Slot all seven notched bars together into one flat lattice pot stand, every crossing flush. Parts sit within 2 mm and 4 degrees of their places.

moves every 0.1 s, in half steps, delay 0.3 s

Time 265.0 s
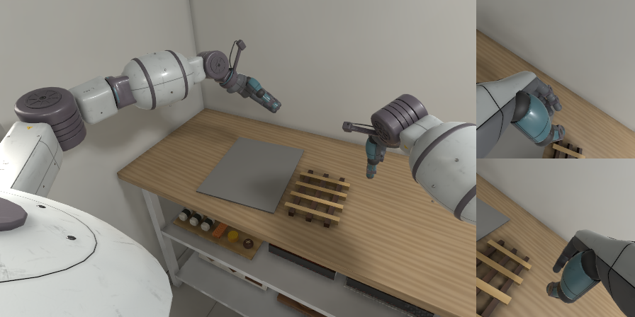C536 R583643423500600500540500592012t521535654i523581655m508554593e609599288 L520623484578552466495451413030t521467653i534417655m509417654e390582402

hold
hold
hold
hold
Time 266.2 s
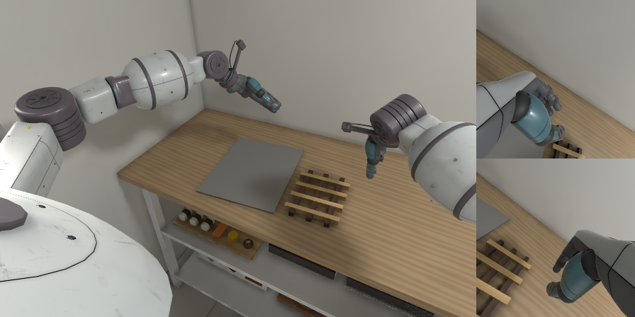C536 R583643423500600500540500592012t521535654i523581655m509554593e608599288 L521623484578552466495451413030t521467653i534417655m509417654e390582402

done
